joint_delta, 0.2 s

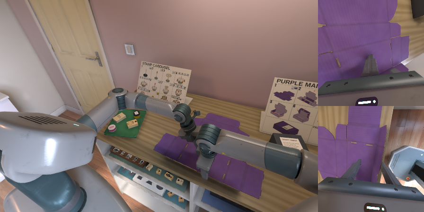R joints 94 34 -94 132 -101 86 1, 487 -111 66, 21 2 -98, -97 -12 -21, 75. L joints 81 26 -89 106 83 -61 86, 572 -49 15, 6 -46 -88, 9 -88 47, 0. Torso joints 661. Base. Camera 75 -257 755, 57 54 -62, 63 -77 -10

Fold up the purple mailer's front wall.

R495517521435544472420499 L490494492492496502495501 T499 B500500500
